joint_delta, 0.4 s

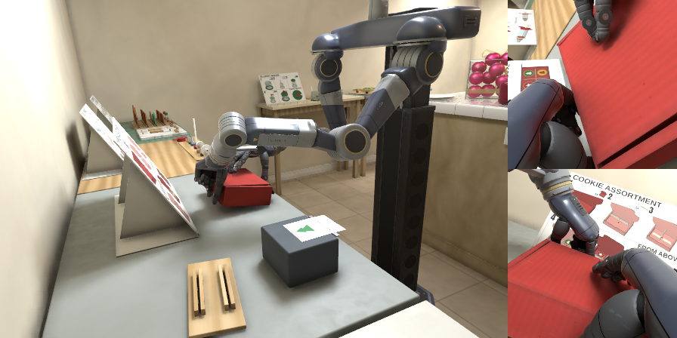R joints 24 -8 -39 106 9 -25 7, 501 -29 57, 51 42 -75, 82 0 57, 96, tips 17 -11 123, 21 104 125, 4 106 126, -12 107 121, -28 104 102. L joints 1 57 -20 44 51 -78 -84, 643 37 45, 26 -1 -97, 1 100 -1, 24, tips 15 -19 124, 15 -74 125, 7 -43 74, -10 -40 66, -22 -39 59. Torso joints 567. Base. Camera 866 901 397, -36 -88 -30, -91 40 -6

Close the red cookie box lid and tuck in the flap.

R503537489502489412549500t495504500i500502499m500500500r499493502l500500500 L500498499505499499501499t500500500i501499501m500500499r500500500l500500499 B500500500
